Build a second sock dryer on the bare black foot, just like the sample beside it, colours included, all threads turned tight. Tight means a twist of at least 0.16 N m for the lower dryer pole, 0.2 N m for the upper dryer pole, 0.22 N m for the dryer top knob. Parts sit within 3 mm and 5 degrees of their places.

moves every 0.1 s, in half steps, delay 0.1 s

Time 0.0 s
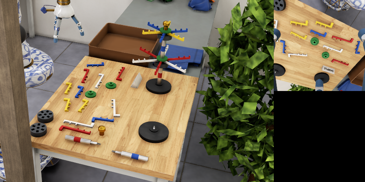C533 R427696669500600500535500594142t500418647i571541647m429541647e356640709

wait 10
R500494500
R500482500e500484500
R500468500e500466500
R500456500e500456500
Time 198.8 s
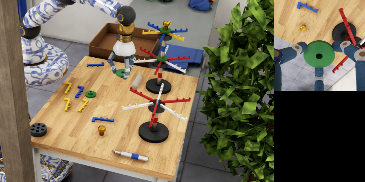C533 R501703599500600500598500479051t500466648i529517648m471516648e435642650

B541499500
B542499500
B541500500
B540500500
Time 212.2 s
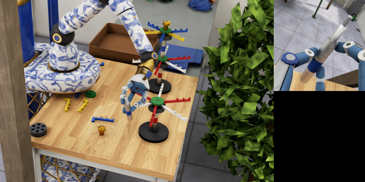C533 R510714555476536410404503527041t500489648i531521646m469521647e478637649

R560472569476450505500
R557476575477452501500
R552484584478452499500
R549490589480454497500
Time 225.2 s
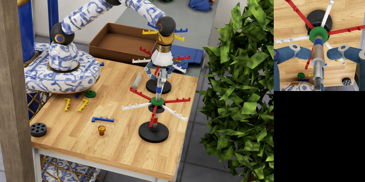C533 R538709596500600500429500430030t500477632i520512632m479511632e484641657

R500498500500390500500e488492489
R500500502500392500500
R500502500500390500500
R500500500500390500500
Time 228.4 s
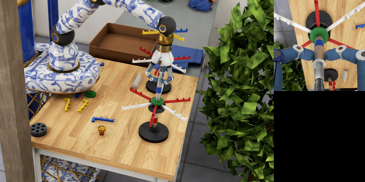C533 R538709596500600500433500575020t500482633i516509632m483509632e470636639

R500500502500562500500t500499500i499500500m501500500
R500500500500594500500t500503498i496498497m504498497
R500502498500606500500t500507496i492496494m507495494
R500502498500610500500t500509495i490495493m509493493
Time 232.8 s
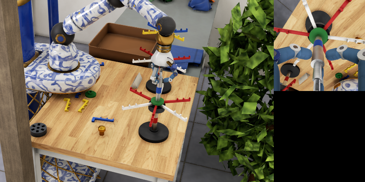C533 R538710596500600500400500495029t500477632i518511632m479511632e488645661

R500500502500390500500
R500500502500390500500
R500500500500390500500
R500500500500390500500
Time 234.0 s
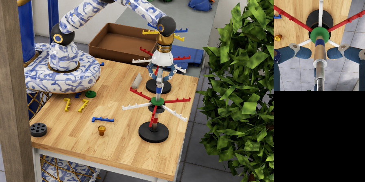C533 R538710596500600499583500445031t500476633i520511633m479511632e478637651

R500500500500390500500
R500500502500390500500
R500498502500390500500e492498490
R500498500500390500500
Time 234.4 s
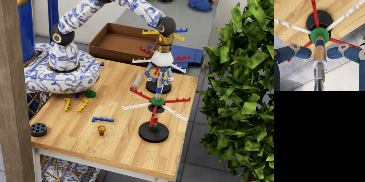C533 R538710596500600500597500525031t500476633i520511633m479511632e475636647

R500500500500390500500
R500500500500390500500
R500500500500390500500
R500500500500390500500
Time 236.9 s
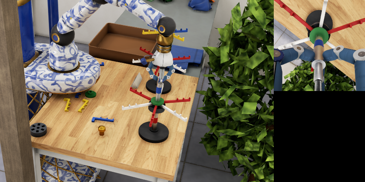C533 R538710596501600500512500599016t500483632i513507632m486509632e472635642

R499500498500610500500
R499498498500610500500m509492493
R499498498500610500500
R499500498500612500500
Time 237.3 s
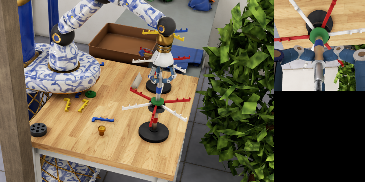C533 R538710596501600500582500558016t500483632i513508632m486509632e474636646

R499498498500612500500
R497498497500610500500e516506520
R496498499500610500500
R496498499500612500500
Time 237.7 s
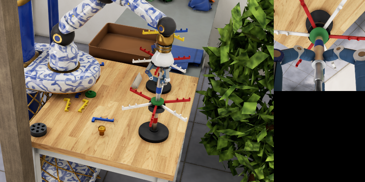C533 R539710596501600500598499478016t500483632i514508632m486509632e477637649

R497498497500610500500
R496498499500610500500
R496498499500610500500
R496498499500610500500i489495493m508491494
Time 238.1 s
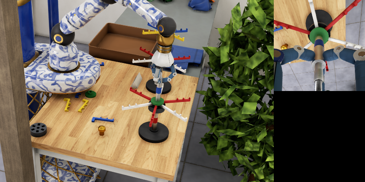C533 R539710596500600500549499413016t500483632i514508632m486509632e480638653

R496498499500610500500
R496498499500612500500
R496498499500612500500e518512519
R496498499500610500500
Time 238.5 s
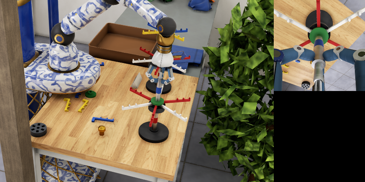C533 R539710596500600500468500405016t500483632i513507632m486508632e483640655

R498498500498610500500
R498498500498610500500
R498498500500610500500
R498498500500610500500
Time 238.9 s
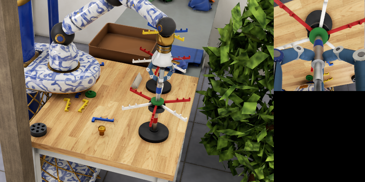C533 R538710596500600500408500460016t500482632i513507632m485507632e486643659

R499498498500610500500
R498498500500608500500
R500498498498596500500i492494493m510492492e515518514
R500498498498576500500
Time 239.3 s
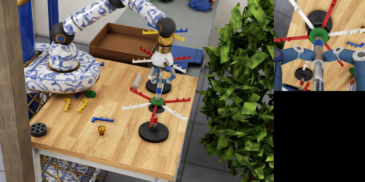C533 R538711596500600500408500540016t500482632i512508632m485507633e489646661

R500496498500542500500
R499498496500514500500
hold
R500496498
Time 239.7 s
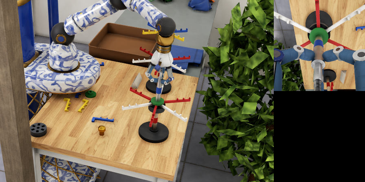C533 R538711596500600500429500570016t500482632i512508632m485507632e491648663

Rt500505497i494495495m508494494
R501496496500494500500t500502499i498498498m503498498
R501494496500488500500t500499500i501500500m499500500
R499494498500478500500t500498500i501500500m499500500
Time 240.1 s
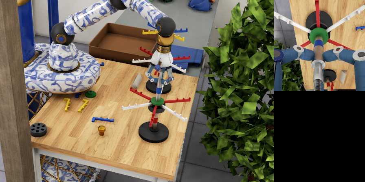C533 R538711596500600500428500570017t500482632i513508632m485508633e491648663

R499498498500462500500t500498500i501500500m499500500
R500500500500432500500t500497500i502501500m499501499
R500500500500404500500t500495500i506503500m497503499
R498500500500392500500t500496500i506503500m497504499e488486491
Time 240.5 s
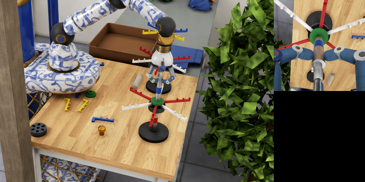C533 R538710596500600500410500544021t500480632i514509633m482508634e489646662

R500500500500392500500t500498500
R500500500500392500500m499501500
R500500500500390500500
R500498502500388500500m501500500
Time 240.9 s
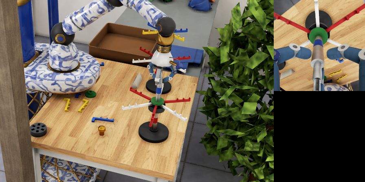C533 R538710596500600500406500465031t500476633i520511633m479512633e486643659

R500500502500390500500
R500500500500390500500
R500500500500390500500e491494488
R500498500500392500500
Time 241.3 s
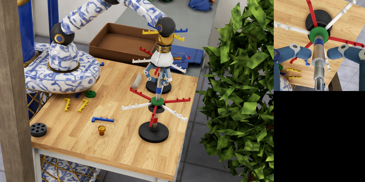C533 R538710596501600500464500407030t500477633i520512633m480512633e482640656

R500500500500390502500
R500500500500390500500
R500500500502390500500
R500500500500390500500
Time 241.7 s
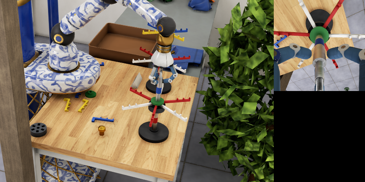C533 R538710596500600499544499410030t500477633i520512633m480512633e480638653

R500498500500390500500
R500498502500390500500
R500500500500390500500
R500500500500390502500
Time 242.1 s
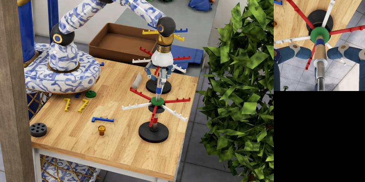C533 R538710596501600500596499473030t500477633i520512633m480512633e476637649

R500500500500390502500e494498488
R500500502502390500500
R500500502502390500500
R500500500500392500500
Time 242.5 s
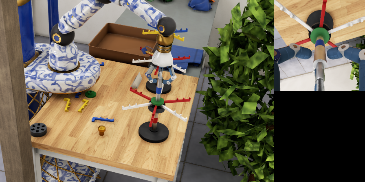C533 R538710596500600500585500553030t500477633i520512633m480512633e474636646

R500500500500390500500
R500500500500390500500
R500500500500390500500
R500500500500390500500
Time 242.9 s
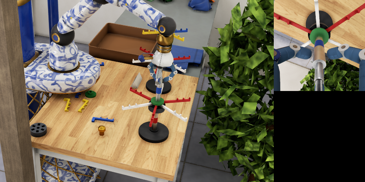C533 R538710596500600500518500598030t500477633i520512633m480512633e472636642

R500498500500392500500
R500498500500406500500e496500493
R500500500500426500500
R501500502500458500500
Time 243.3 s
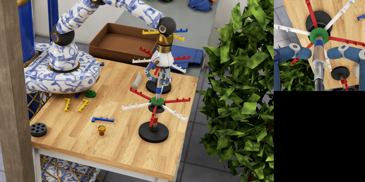C533 R538710596500600499443501582030t500477633i520512633m480512633e470636639

R500500500500486500500
hold
hold
R500500500500502500500t500503500i497498500m502498500
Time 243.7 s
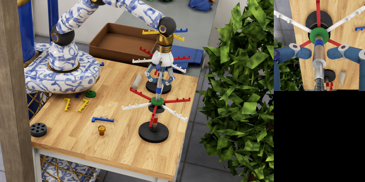C533 R538710596500600499429501570030t500477633i520512633m480512633e470636639

R500500500500504500500t500505500i496497500m504497500
R500500500500508500500i496497500
R500498500500510500500t500504500i495497500m504498500
R500498500500516500500t500503500i495498500m504498500
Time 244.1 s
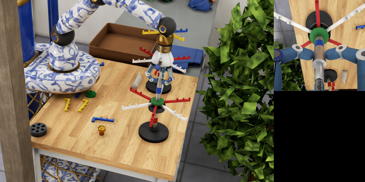C533 R538710596500600499432501573022t500481633i516509633m483509633e470636639

R498500500500530500500t500503500i495498500m504498500
R498502500500564500500t500500499i498499498m502499499
R500502500500594500500t500503497i494497495m505497496
R500502500500608500500t500506496i491495493m509495493
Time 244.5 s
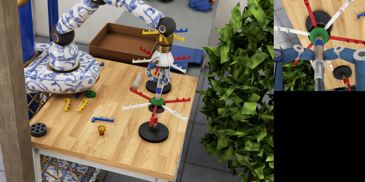C533 R538710596500600500462500592019t500482633i515508633m485509633e470636640

R500502500500612500500t500507495i489495492m510493492
R500500500500612500500i489496493m509493493
R500500500500612500500t500506496i490496494m509493494
R499500498500612500500
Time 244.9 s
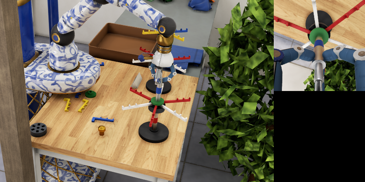C533 R538710596500600500543500590016t500483631i514507632m486509632e472636643

R499500498500612500500
R499500498500612500500
R499500498500612500500e515504522
R499498498500612500500
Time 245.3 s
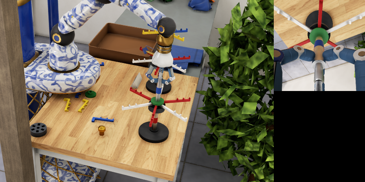C533 R538711596501600500596499527016t500483631i514507632m486509632e475636646

R499498498500612502500
R497500497500612502500
R497500497498612500500
R497498497498612500500
